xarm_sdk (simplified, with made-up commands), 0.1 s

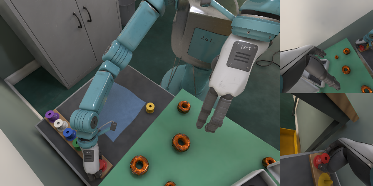R 744 -285 651, 0 0 -100, 94 35 0, 32, tips 15 20 124, 22 67 125, 4 66 126. L 567 -25 1039, 0 0 -100, -100 0 0, 96, tips 15 12 123, 21 -106 124, 4 -106 125. Base. Camera 775 -92 1358, -47 -20 -86, -35 93 -2
right.set_servo_cartesian([744.3, -285.5, 650.9, 179.8, 0.0, 110.3])
right.set_gripper_position(282)
right.move_thumb(15.1, 19.6, 124.2)
right.move_index(21.6, 67.2, 125.3)
right.move_middle(3.7, 65.7, 125.6)
left.set_servo_cartesian([566.8, -25.1, 1039.5, 179.9, -0.2, -89.9])
left.set_gripper_position(850)
left.move_thumb(15.2, 12.0, 123.1)
left.move_index(21.2, -105.7, 124.2)
left.move_middle(4.1, -106.2, 125.3)
base.move(0.0, 0.0, 0.0)

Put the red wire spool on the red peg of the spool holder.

right.set_servo_cartesian([744.1, -285.7, 650.7, 179.9, 0.1, 110.3])
right.set_gripper_position(306)
right.move_thumb(15.1, 17.6, 124.2)
right.move_index(21.6, 69.2, 125.3)
right.move_middle(3.7, 67.7, 125.6)
left.set_servo_cartesian([566.7, -25.0, 1039.7, 179.9, -0.2, -89.9])
base.move(0.1, 0.0, 0.0)
